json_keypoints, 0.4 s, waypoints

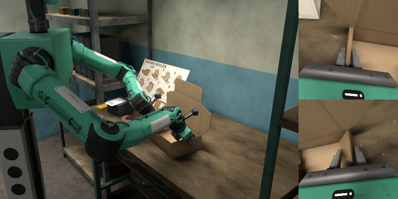R 684 -141 51, 49 36 -80, 42 -90 -15, 37. L 589 60 34, 59 26 -76, 40 -92 0, 16. Base. Camera 431 -1245 669, 6 94 -35, 100 -7 -1
{"right": {"points": [625.4, -183.8, 146.9, 671.8, -115.3, 55.6, 695.3, -166.0, 47.0]}, "left": {"points": [518.2, 29.1, 125.5, 596.2, 43.9, 33.7, 581.7, 76.9, 33.8]}, "base": [0.0, 0.0, 0.000]}

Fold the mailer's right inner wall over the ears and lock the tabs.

{"right": {"points": [606.4, -162.3, 128.7, 674.0, -120.3, 34.6, 697.4, -170.3, 45.9]}, "left": {"points": [516.0, 29.1, 114.8, 596.2, 44.9, 25.2, 581.9, 77.9, 25.4]}, "base": [0.0, -0.1, 0.000]}
